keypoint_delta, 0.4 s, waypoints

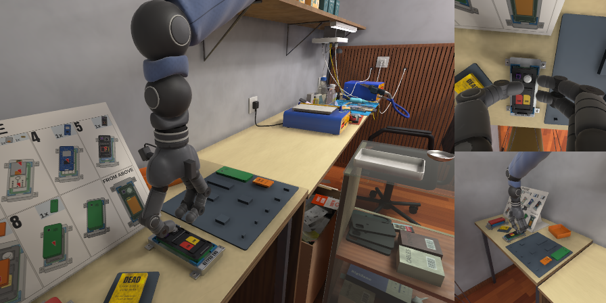R -109 328 429, -3 100 0, 56 2 83, 22, tips 0 -23 159, 15 21 160, -15 21 160. Camera 1150, -1 37 93, 100 2 0

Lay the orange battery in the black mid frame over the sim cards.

R638488590418480520432487543t500493500i500507500m500507500
